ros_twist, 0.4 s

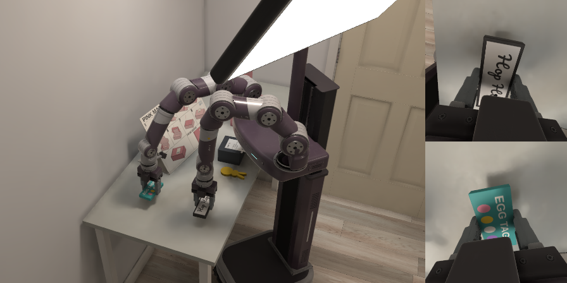R 536 -128 67, 1 0 -100, 66 -75 1, 56. L 363 47 67, 1 -1 -100, 75 -67 1, 54. Base. Camera 898 1332 1461, -32 -73 -61, -91 40 0

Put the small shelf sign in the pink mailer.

right_twist: {linear: {x: -0.078, y: -0.070, z: 0.191}, angular: {x: 0.00, y: -0.06, z: 0.08}}
right_gripper: {position: 0.046}
left_twist: {linear: {x: 0.108, y: 0.075, z: 0.126}, angular: {x: 0.02, y: 0.00, z: -0.36}}
left_gripper: {position: 0.044}
cmd_vel: {linear: {x: 0.000, y: 0.000}, angular: {z: 0.000}}
